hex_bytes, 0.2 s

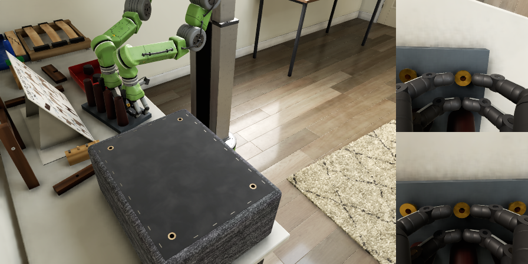R -365 717 1076, 0 100 0, 76 0 -65, 21, tips 18 -19 131, 18 18 131, -18 8 131, -18 -8 131. L -259 716 983, 0 100 0, 75 0 -66, 20, tips 18 19 131, 18 -17 131, -18 -8 130, -18 8 131. Base. Camera 744, 0 64 77, 100 0 0

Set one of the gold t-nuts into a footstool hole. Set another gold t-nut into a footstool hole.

800800800800800800DEF8008347F38007D97F38008017F48007FF7F4800800800800800800DDA8007D87F380081C7F48007F27FB80080E7F4800800800
